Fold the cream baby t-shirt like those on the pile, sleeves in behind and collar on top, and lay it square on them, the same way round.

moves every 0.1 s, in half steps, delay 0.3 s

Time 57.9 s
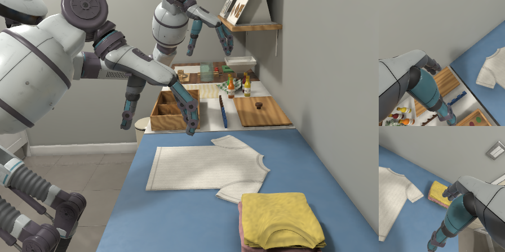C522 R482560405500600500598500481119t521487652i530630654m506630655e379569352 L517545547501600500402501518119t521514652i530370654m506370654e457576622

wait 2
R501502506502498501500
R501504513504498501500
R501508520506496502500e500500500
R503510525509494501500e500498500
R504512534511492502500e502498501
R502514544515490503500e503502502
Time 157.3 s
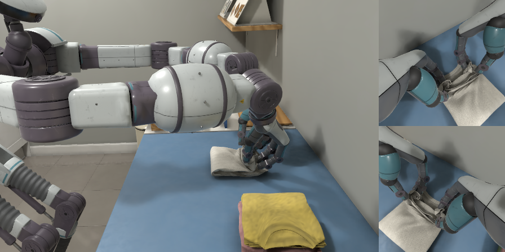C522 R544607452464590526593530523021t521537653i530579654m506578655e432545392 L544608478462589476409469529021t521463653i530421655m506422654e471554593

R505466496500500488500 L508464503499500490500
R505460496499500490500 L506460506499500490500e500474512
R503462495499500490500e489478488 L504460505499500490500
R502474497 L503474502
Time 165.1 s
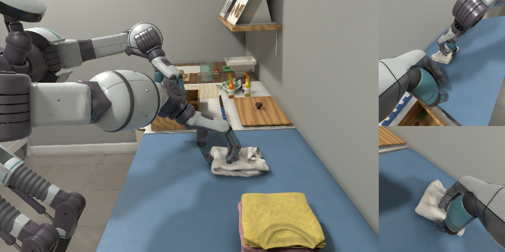C522 R521613468518598500598482498030t521531653i530582655m506582654e418539376 L479586522497599485420507560020t521463653i530422654m506422654e431545658

Rt500505500i500495500m500496500
Rt500506500i500494500m500496500
Rt500506500i500494500m500496501
Rt500506499i500494499m500495500
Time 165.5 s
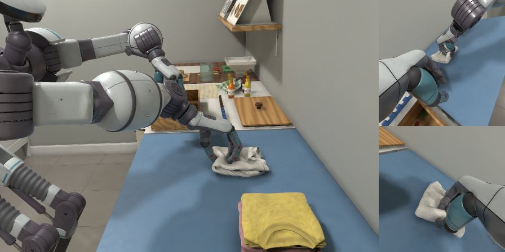C522 R523614468519598500598481498017t521537654i530574655m506575654e418538377 L479586522497599485420507560020t521463653i530422654m506422654e431545658

Rt500507500i500493500m500495500
Ri500493499m500494499
R500504500500500500500t500507500i500492499m500494500
Rt500503499i500495499m500493499
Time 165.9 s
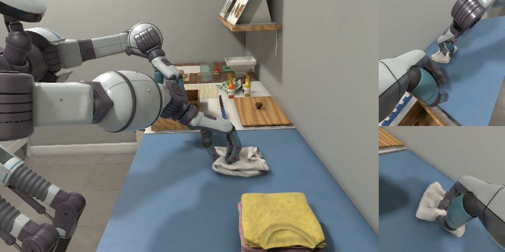C522 R523613468519598500598481498008t521542654i530569655m506572655e418538377 L479586522497599485420507560020t521463653i530422654m506422654e431545658

Rt500510497i500493498m500497498
Rt501519494i499487495m500494496
Rt502527491i499483493m501492496
Rt503528490i499481492m501491496
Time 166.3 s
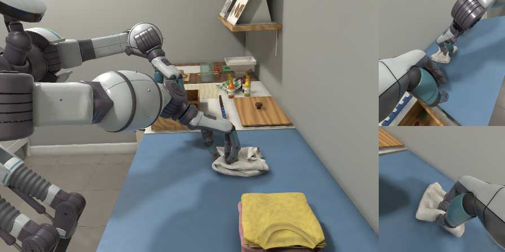C522 R523613468519598500598481498004t521542655i530566656m506568656e418538377 L479586522497599485420507560020t521463653i530422654m506422654e431545658

Ri499481493
hold
hold
hold
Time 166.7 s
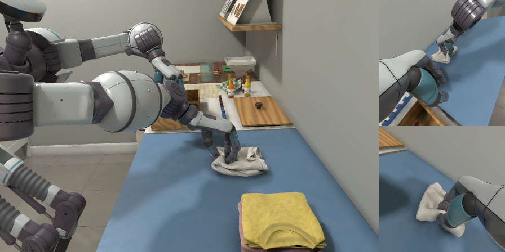C522 R523613468519598500598481498001t521545654i530566656m506567655e418538377 L479586522497599485420507560020t521463653i530422654m506422654e431545658

R499498497499500502500
R501490498499500504500
R504480498501500506500
R506476499501500506500
R506470499498500506500
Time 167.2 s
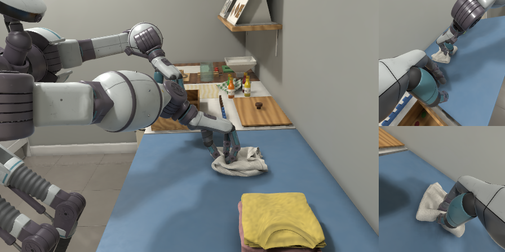C522 R523613468519598500598481499000t520545654i529565655m506567654e418537377 L479586522497599485420507560020t521463653i530422654m506422654e431545658

R506468499498500506500
R507464500500500507500e505470510
R508462498502500508500e503468509
R512456500501500510500
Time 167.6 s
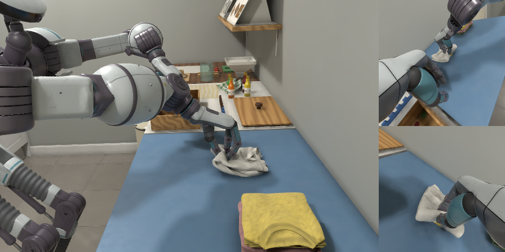C522 R524608467515599500599485499000t520545654i529565655m506566654e419534378 L479586522497599485420507560020t521463653i530422654m506422654e431545658

R514454500500500512500
R518450502500500512500
R519448500500500512500
R519444500500500512500e510466521
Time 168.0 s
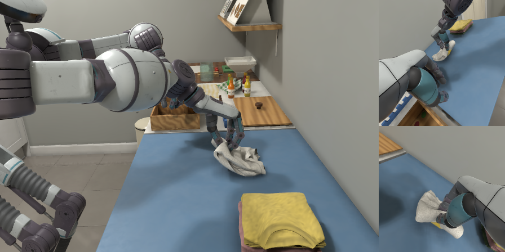C522 R525600467509600500600491499000t520545654i529565655m506566654e420528380 L479586522497599485420507560020t521463653i530422654m506422654e431545658

R517444499500500512500e511462524
R516444498500500512500
R514446497500500512500
R514448497501498510500
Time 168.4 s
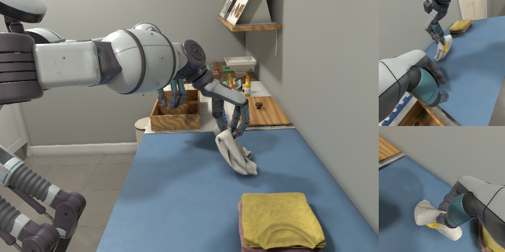C522 R529589468500600500600500499000t520545654i529565655m506566654e422522384 L479586522497599485420507560020t521463653i530422654m506422654e431545658

R512450496501498510500
R509454497499498509500
R508456498499496509500e505480515
R506460499500496507500e505478515
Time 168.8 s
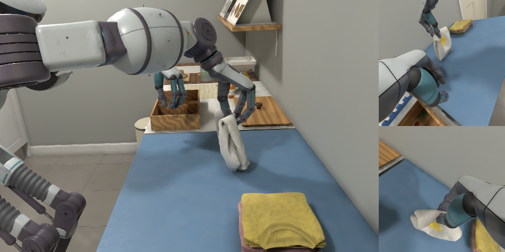C522 R531578467493600500600507500000t520545654i529565655m506566654e424518388 L479586522497599485420507560020t521463653i530422654m506422654e431545658

R505466496500498507500
R502480497
hold
hold
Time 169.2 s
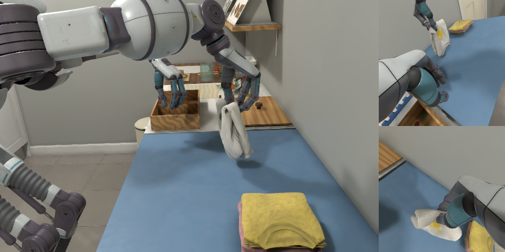C522 R532569466487599500599513502000t520545654i529564655m506566654e425514391 L479586522497599485420507560020t521463653i530422654m506422654e431545658

hold
hold
hold
hold
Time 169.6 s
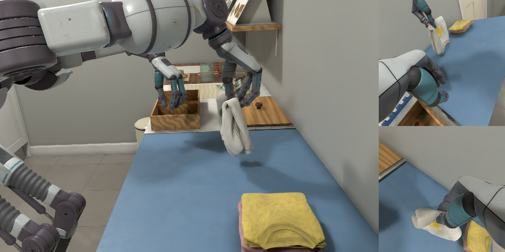C522 R533568466486599500599514502000t520545654i529564655m506566654e425514391 L479586522497599485420507560020t521463653i530422654m506422654e431545658

hold
hold
hold
hold
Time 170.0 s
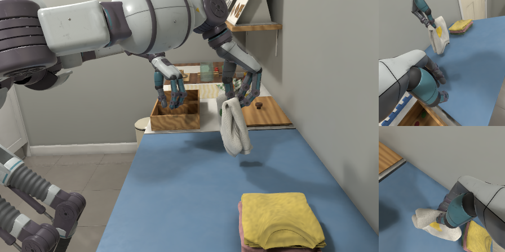C522 R532568466486599500599514502000t520545654i529564655m506566654e425514391 L479586522497599485420507560020t521463653i530422654m506422654e431545658

hold
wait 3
R495494497500492500500
R491490492500484500500
R488486490501478503500
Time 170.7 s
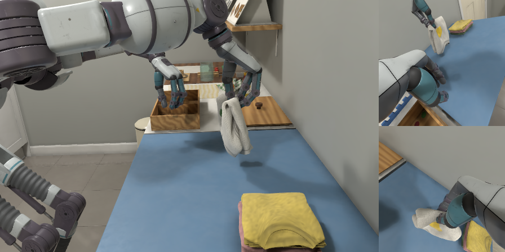C522 R532568466486599500599514502000t520545654i529564655m506566654e425514391 L479586522497599485420507560020t521463653i530422654m506422654e431545658

R485484486501474503500
R484482485501472503500
R482480484501470503500
R481480485501468503500e488502485
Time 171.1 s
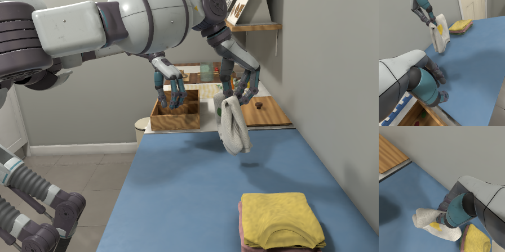C522 R530565464485599497598515516000t520545654i529565655m506566654e423515388 L479586522497599485420507560020t521463653i530422654m506422654e431545658

R481480485501468503500
R481480485501470503500
R483484486499472504500
R487486487499476504500
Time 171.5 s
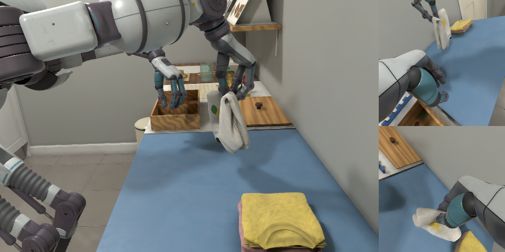C522 R526561461486599494592516537000t521545654i529565655m506566654e420516384 L479586522497599485420507560020t521463653i530422654m506422654e431545658

R489488491501480503500
R493492496502488501500
R497496498
hold
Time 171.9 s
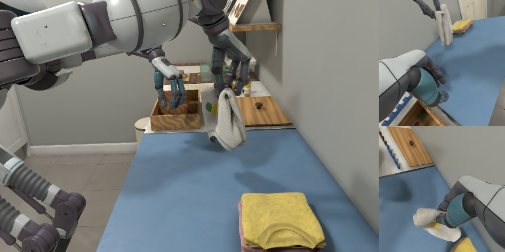C522 R523558458486599491584517552000t521545654i529565655m506565654e419518382 L479586522497599485420507560020t521463653i530422654m506422654e431545658

hold
hold
hold
B500499500
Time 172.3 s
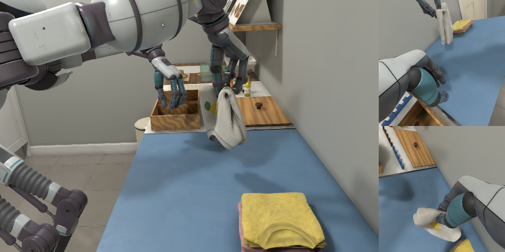C522 R523558458486599491583517554000t521545654i529565655m506565654e419518382 L479586522497599485420507560020t521463653i530422654m506422654e431545658

B501497501
B503493501
B504488502
B506484503
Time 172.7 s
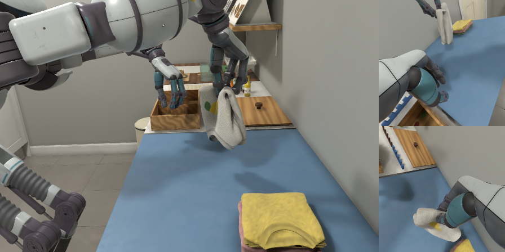C522 R523558457486599491583517554000t521545654i529565655m506565654e419518382 L479586522497599485420507560020t521463653i530422654m506422654e431545658

R501502496 B507480504
B509477504
B510473505
B511470506
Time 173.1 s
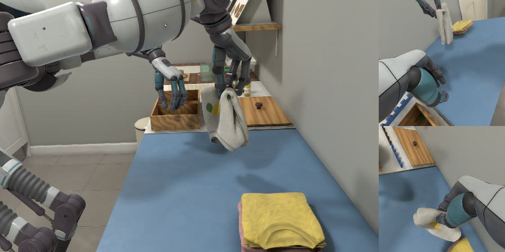C522 R525558453486599491582517554000t521545654i529565655m506565654e421518376 L480586516497599485420507560020t521463653i530422654m506422654e431545653

B512467507
B513465507
B513463507
B514462507
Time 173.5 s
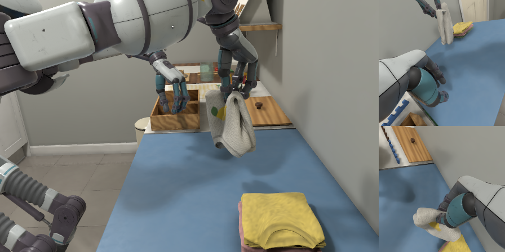C522 R528558443486599491581517556000t521545654i529565655m506565654e426518365 L482586506498599485419507558020t521463653i530422654m506422654e431545642

B515460507
B515459507
B515459508
B515460508
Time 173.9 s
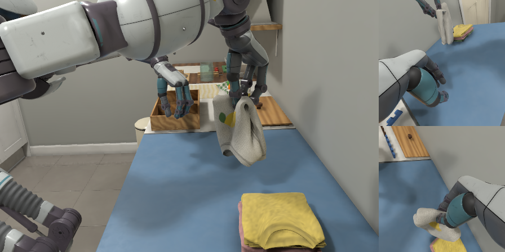C522 R532558431486599490580517557000t521545654i529565655m506565654e432518351 L485586493498599485418507557020t521463653i530422654m506422654e431545628

L499500502 B515460508
B514461507
B513463507
B513465506
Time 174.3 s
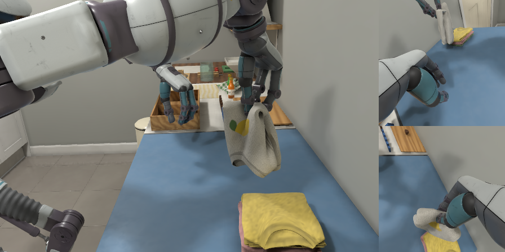C522 R537558418486599490579517559000t521545654i529565655m506565654e438518336 L489586479498599485417507555020t521463653i530422654m506422654e432545613

B512467506
B511470506
B510473506
B509476505
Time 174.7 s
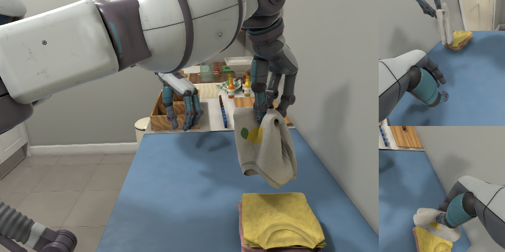C522 R542558407486599490578517561000t521545654i529565655m506565654e444518323 L492586467499599485416507553020t521463653i530422654m506422654e432545599

B508479504
B506484503
B504488502
B503492501
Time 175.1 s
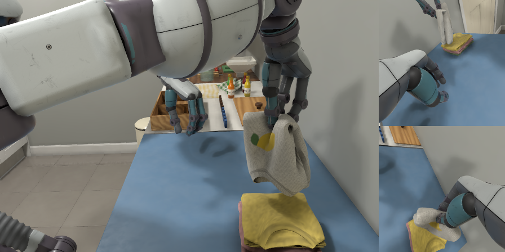C522 R545558399486599490577517562000t521545654i529565655m506565654e449518314 L495586459499599485415507552020t521463653i530422654m506422654e433545590

hold
hold
hold
hold
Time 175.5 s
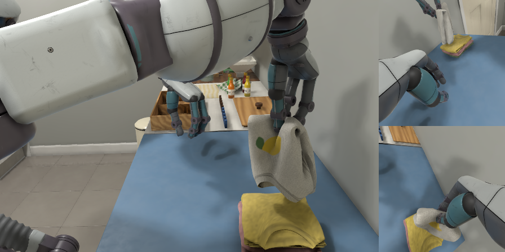C522 R546558396487599490577517562000t521545654i529565655m506565654e451518311 L496586456499599485415507552020t521463653i530422654m506422654e433545587

hold
hold
hold
hold
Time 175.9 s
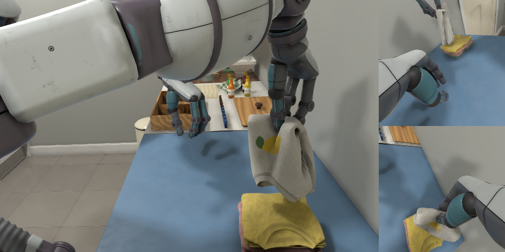C522 R546558397487599490577517562000t521545654i529565655m506565654e450518311 L496586456499599485415507552020t521463653i530422654m506422654e433545587

hold
hold
hold
hold
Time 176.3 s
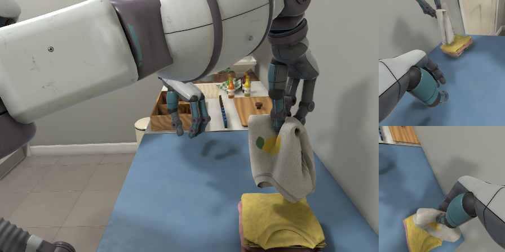C522 R546558397487599490577517562000t521545654i529565655m506565654e450518311 L496586456499599485415507552020t521463653i530422654m506422654e433545587

hold
hold
hold
hold
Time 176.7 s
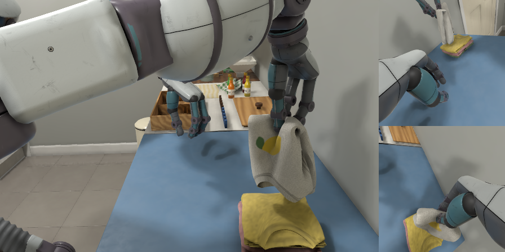C522 R546558397487599490577517562000t521545654i529565655m506565654e450518311 L496586456499599485415507552020t521463653i530422654m506422654e434545587

hold
hold
hold
hold
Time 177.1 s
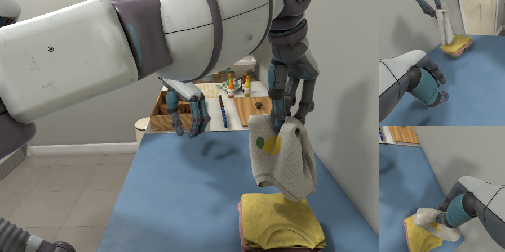C522 R546558397487599490577517562000t521545654i529565655m506565654e450518311 L496586456499599485415507552020t521463653i530422654m506422654e434545587

hold
hold
R499498490499492502500
R498498477499482502500
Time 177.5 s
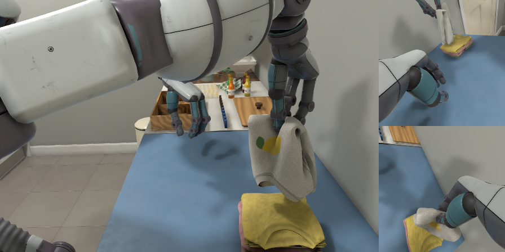C522 R546558397487599490577517562000t521545654i529565655m506565654e450518311 L496586456499599485415507552020t521463653i530422654m506422654e434545587

R497498467498476503500
R495500463498474503500
R495498463496472502500
R496496462495468504500
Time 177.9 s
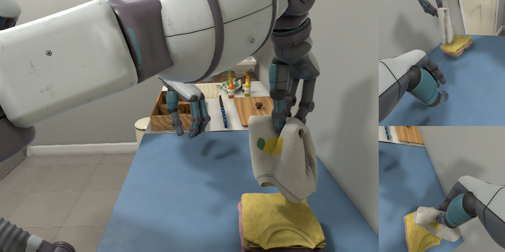C522 R546557393487598487570518569000t521545654i529565655m506565654e450520310 L496586456499599485415507552020t521463653i530422654m506422654e433545587

R495496461495466504500e503502502
R496498459497466505500e500500500
R496502459495468504500e503502502
R496500462492470505500
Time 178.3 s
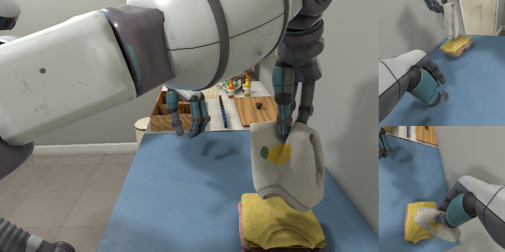C522 R545557385489598482553522582000t521545654i529565655m506565654e450522309 L496586456499599485415507552020t521463653i530422654m506422654e434545587

R496504466490472505500
R496502469491474503500
R495506471491476503500
R495506471491478503500
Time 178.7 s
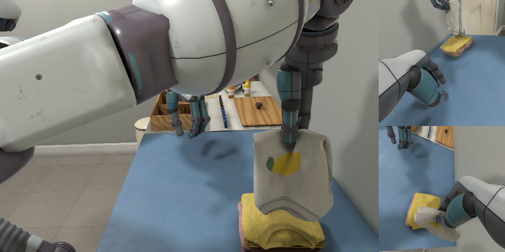C522 R544557376491596475533527590000t521545654i529565655m506565654e450523309 L496586456499599485415507552020t521463653i530422654m506422654e434545587

R496506473491480503500
R496506476491482503500
R497506479491482503500
R498504484493484503500
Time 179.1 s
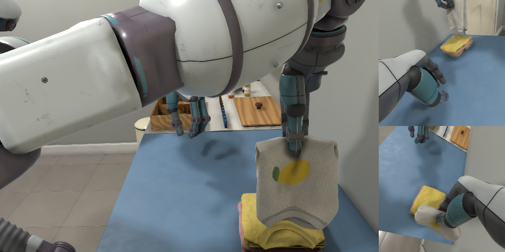C522 R543559370495595468518533593000t521545654i529565655m506565654e451523310 L496586456499599485415507552020t521463653i530422654m506422654e434545587

R498502492
hold
hold
R500500500
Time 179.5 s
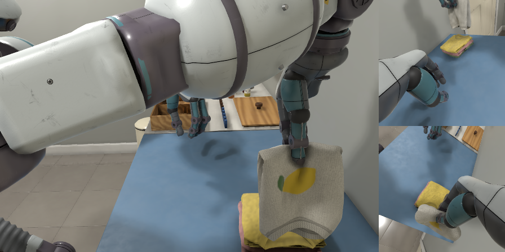C522 R543560367497593463508537593000t521545654i529565655m506565654e452523311 L496586456499599485415507552020t521463653i530422654m506422654e434545587

hold
hold
hold
hold
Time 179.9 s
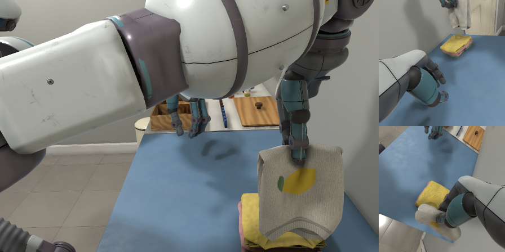C522 R543560366497593463508537592000t521545654i529565655m506565654e452523311 L496586456499599485415507552020t521463653i530422654m506422654e434545587

hold
hold
hold
hold
hold
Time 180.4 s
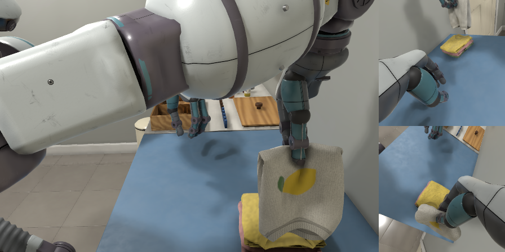C522 R543560366497593463508537592000t521545654i529565655m506565654e452523311 L496586456499599485415507552020t521463653i530422654m506422654e434545587

R500506500497500501500
R499512502496500499500e502496501
R499518504494500501500e501494503 Le499498502
R499518504496500499500
R500526507494500501500
R502516511493498500500
R500520514493498500500
